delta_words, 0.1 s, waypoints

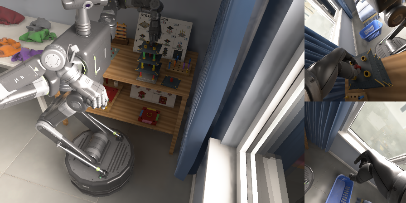R -160 597 572, 0 100 -1, 99 -1 -16, 23, tips 15 20 125, 15 73 125, 7 44 74, -10 40 66, -22 39 59. L 53 731 1269, 0 100 0, 3 0 100, 4, tips 16 -33 124, 16 -58 126, 7 -45 63, -10 -42 56, -22 -41 51. Base. Camera 1757, 6 70 71, 100 -8 0

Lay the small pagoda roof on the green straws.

R right 1 tipaway 0t500499499i500500500m500500500r500500500l500500500 L down 2 near 1 close 4t501490497i502510496m500501501r500500500l500500500 B500500500
